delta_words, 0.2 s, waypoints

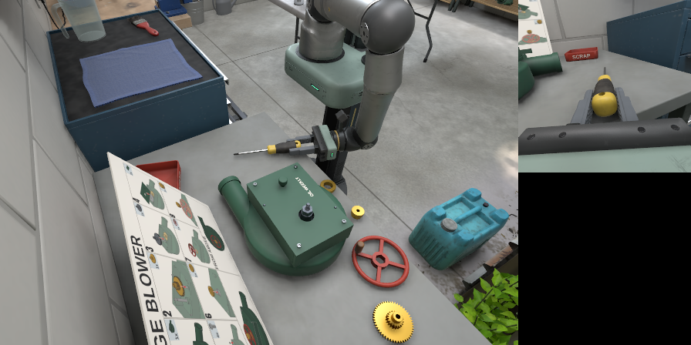R 88 611 657, -99 6 -12, -12 0 99, 32. Camera 629, -1 74 67, 100 2 0

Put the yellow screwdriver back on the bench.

R down 2 near 1 tipaway 0 close 10
